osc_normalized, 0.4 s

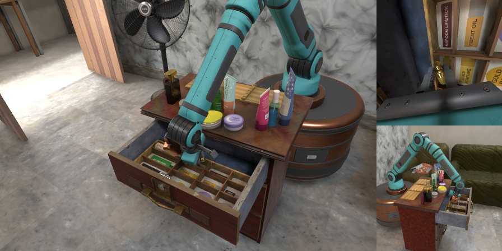R 801 33 500, -37 -19 -91, 81 41 -41, 23. Camera 1217 555 1152, -47 -65 -59, -77 63 -8

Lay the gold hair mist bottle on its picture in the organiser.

[0.015, 0.007, 0.030, 0.000, 0.000, 0.000, 0.30]
